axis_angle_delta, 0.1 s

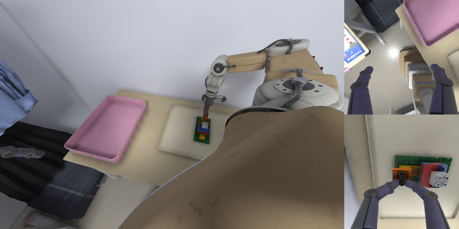R 257 -532 832, -1 2 -100, -52 86 2, 10, tips 0 -12 145, 0 14 145. L 400 194 1090, 0 0 -100, 0 -100 0, 126, tips 0 75 146, 0 -74 147. Base. Head -45 51. Camera 73 -56 1391, 44 -44 -78, -71 -71 0

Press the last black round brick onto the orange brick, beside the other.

right position: 0.0 -0.1 -0.4; rotation: 0.16 0.99 -0.06 0.1; gripper: 0.0; thumb: 0.0 1.2 -0.5; index: 0.0 -1.9 -0.9
left position: 0.0 0.0 0.0; rotation: -0.97 -0.22 -0.07 0.1
base: 0.0 0.0 0.0
